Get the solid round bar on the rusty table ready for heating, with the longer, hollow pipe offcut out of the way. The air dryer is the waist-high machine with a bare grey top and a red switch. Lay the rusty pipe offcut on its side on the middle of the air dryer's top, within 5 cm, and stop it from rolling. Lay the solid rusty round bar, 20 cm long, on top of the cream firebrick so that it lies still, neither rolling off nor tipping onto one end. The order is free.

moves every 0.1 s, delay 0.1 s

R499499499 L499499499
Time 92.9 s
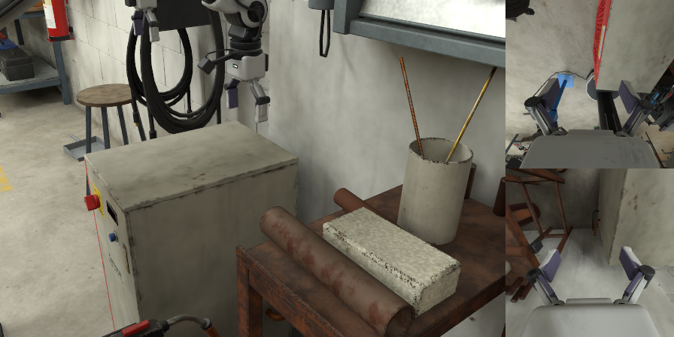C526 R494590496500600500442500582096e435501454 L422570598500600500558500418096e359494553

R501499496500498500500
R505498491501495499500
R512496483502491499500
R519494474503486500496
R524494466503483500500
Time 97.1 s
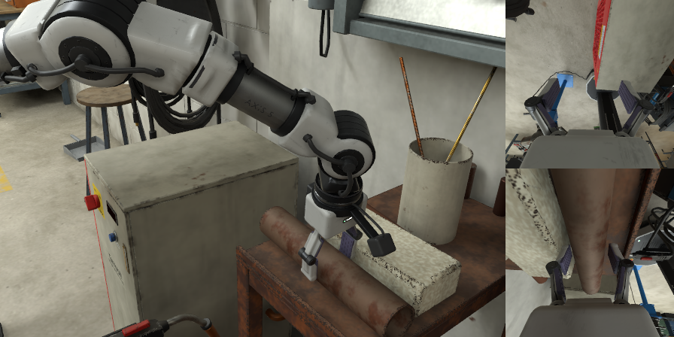C526 R526614400502598521416513447063e456525383 L422570597500600500558500418096e359495553

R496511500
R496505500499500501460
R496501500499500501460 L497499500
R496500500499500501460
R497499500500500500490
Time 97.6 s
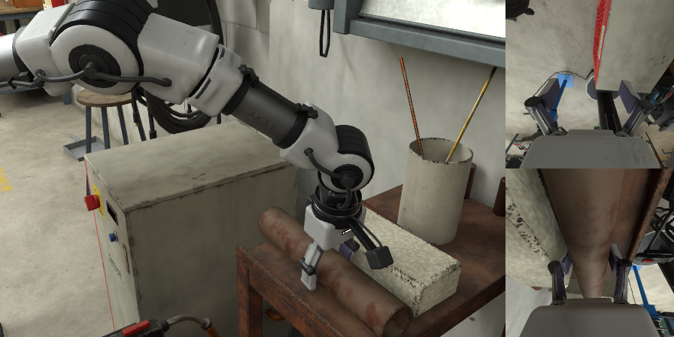C526 R526619401499598521416511447058e457526384 L422570597500600500558500418096e359495553

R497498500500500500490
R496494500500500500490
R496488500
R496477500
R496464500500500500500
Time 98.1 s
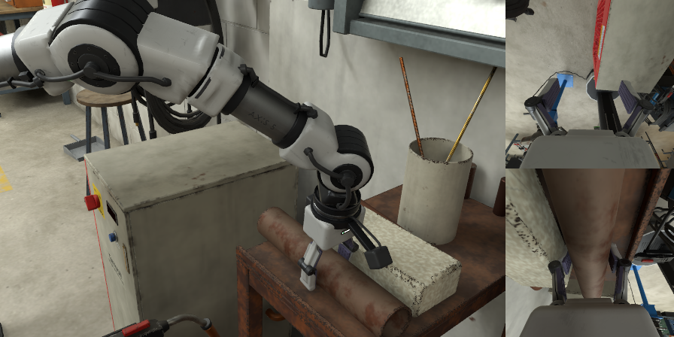C526 R526618400499598520416510447058e456524383 L423570597500600500558500418096e359495553

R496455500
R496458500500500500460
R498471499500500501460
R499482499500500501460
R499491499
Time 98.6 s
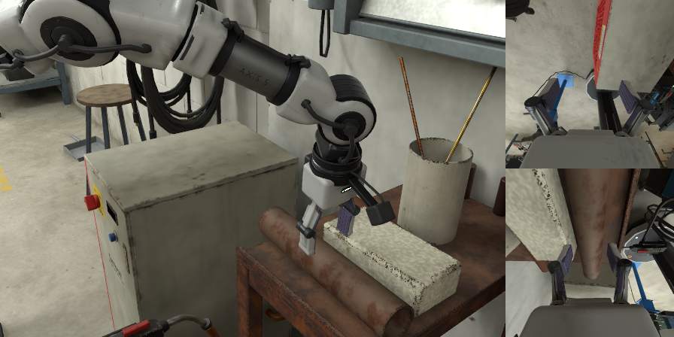C526 R525600400500598520416510447059e453517380 L422570597500600500558500418096e359495553

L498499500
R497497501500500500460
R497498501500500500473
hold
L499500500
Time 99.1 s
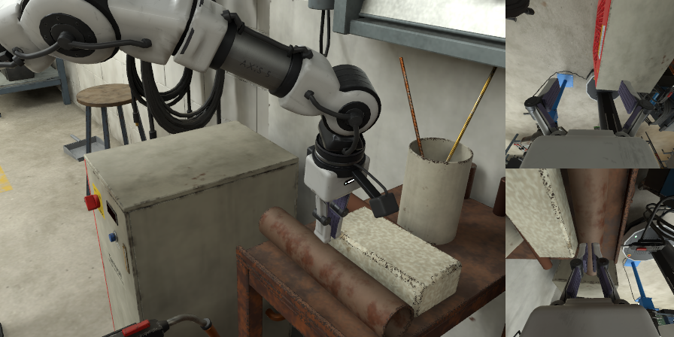C526 R525599400499598520416510447000e452516380 L422570597500600500558500418096e359495553

R498499500500500500540
R498498500500500500540 L498499500
R498498500500500500540
R498498501500500500540
R498499501500500500521
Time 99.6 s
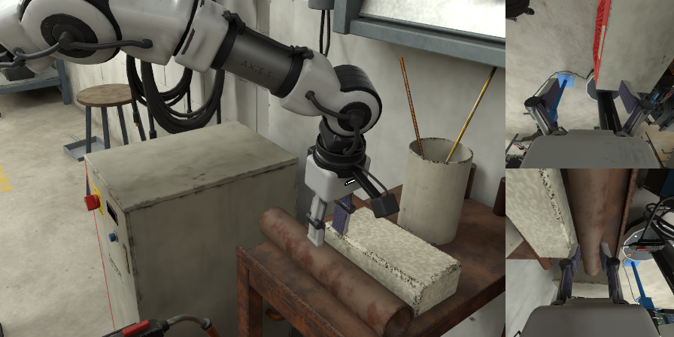C526 R526599400499598520416510447045e453517380 L422570597500600500558500418096e359495553

hold
R498501498
R499507494500500499500
R499514493
R499522496
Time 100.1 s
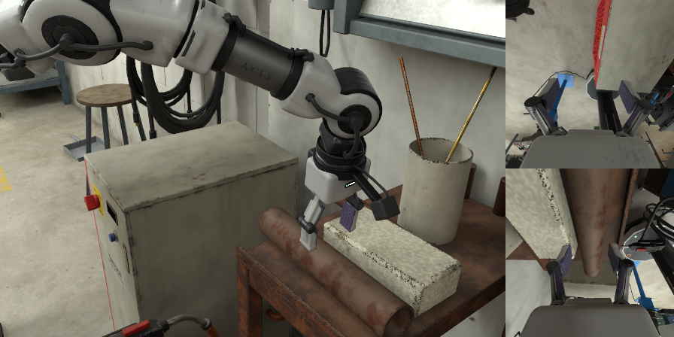C526 R526601399499598520416510447063e453518380 L422570597500600500558500418096e359495553

R499525501
R498523504
R498519505
R497516504
R498514503
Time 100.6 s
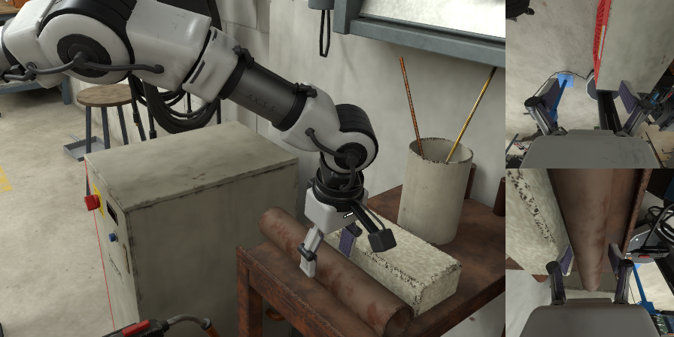C526 R526613400499598520416510447063e456524383 L422570597500600500558500418096e359495553

R498512502
R498510502
R498506502
hold
hold
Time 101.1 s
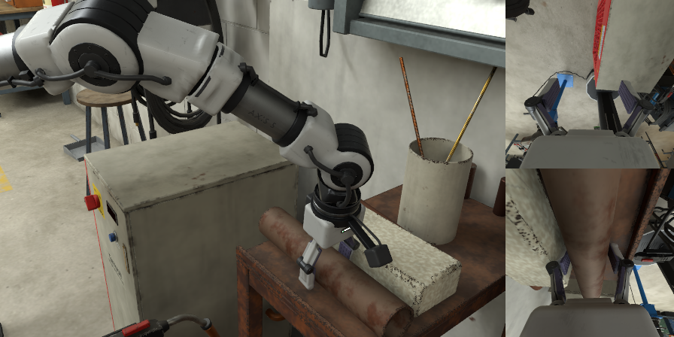C526 R526619401499598520416510447063e457526384 L422570597500600500558500418096e359495553

R498498500
R498499500500500500460
R498499500500500500460
R497499500500499500460
R497499499500500500490
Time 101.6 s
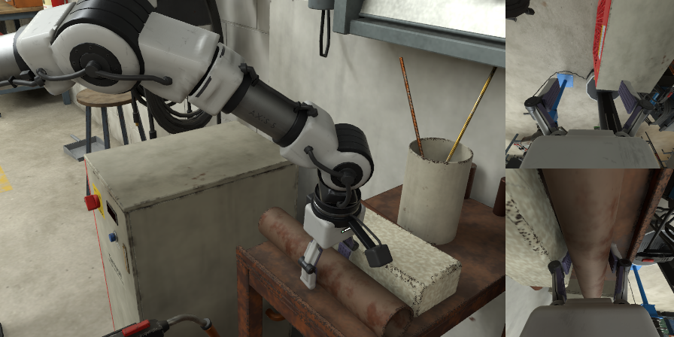C526 R526618401500598520416511447058e457526385 L422570597500600500558500418096e359495553

R497498499500500500490
R496493499500500500490
R496486499
R496474499
R497462500
R496450500
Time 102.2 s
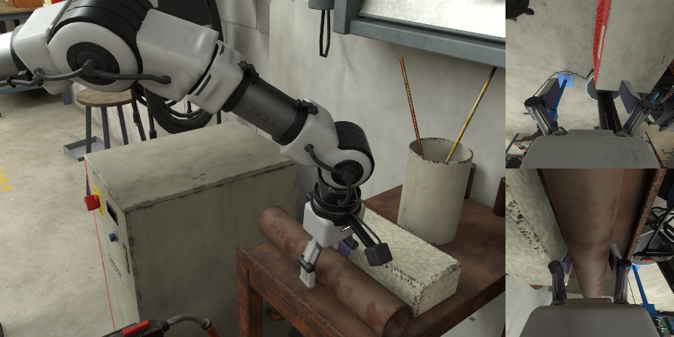C526 R526614400499598520416510447058e455522382 L423570597499600500558500418096e359494553

R497453501
R497463501 L497500500
R498476500
hold
hold
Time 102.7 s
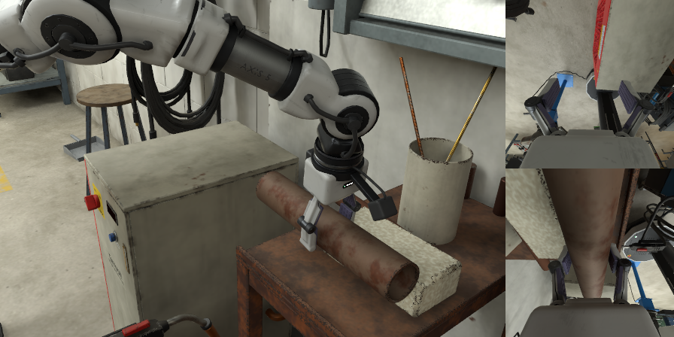C526 R526600401499598520416510447058e452516380 L422570597500600500558500418096e359494553

hold
hold
hold
hold
R496492500
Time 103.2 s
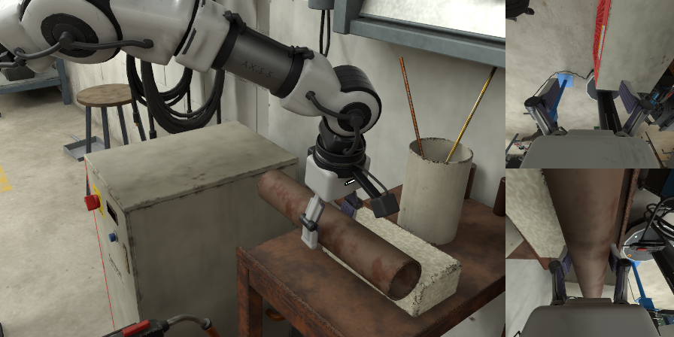C526 R526599401499598520416510447058e452516380 L422570597500600500558500418096e359494553

R495491500
R494491500
hold
R496492500
hold
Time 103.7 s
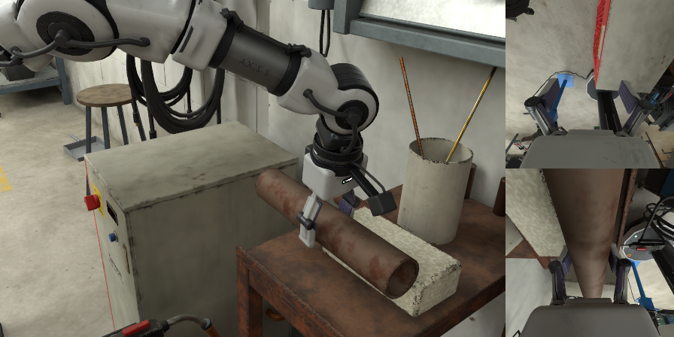C526 R525599401499598520416510447058e451515379 L422570597500600500558500418096e359494553

hold
R493493509
R488493519500499500500
R481493533500496500500
R476492543501494500500
R473492550501492500500
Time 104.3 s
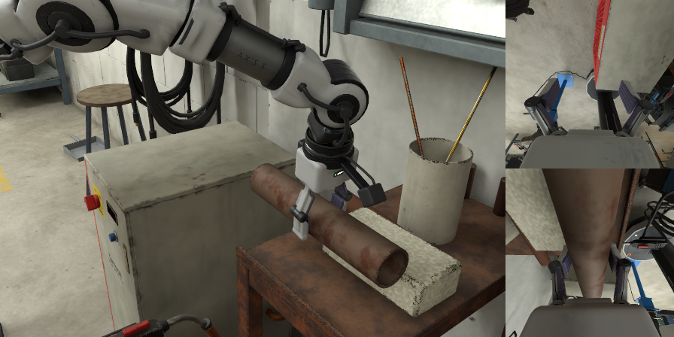C526 R521599410499598520417510444058e450510383 L422570597500600500558500418096e359494553

R472492552501490500500
R472493554502488500500
R472493554502488500500
R472493553502488499500 L497499500
R472493554501488499500
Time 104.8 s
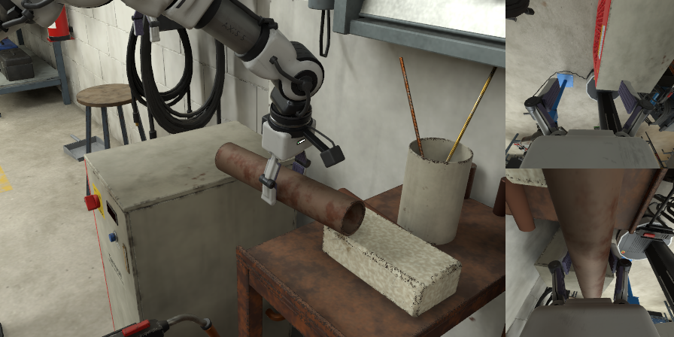C526 R508599437496598520429512430058e449501399 L422570597500600500558500418096e359494553

R472494553501489500500
R472495554502489500500
R472497553502488500500
R473498554502488499500
R472500554501488500500
